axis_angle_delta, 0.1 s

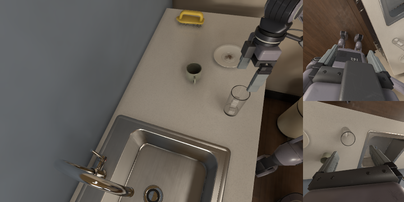R 329 -416 1159, 19 13 -97, 41 89 20, 94. L 342 -3 1256, 0 0 -100, 0 -100 0, 94. Camera 680 -204 1651, -8 -49 -87, -90 40 -14

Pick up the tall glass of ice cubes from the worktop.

right position: -1.8 -1.3 -1.6; rotation: 0.48 -0.21 -0.85 16.4
left position: 0.0 0.0 0.0; rotation: 0.60 -0.80 -0.03 0.1
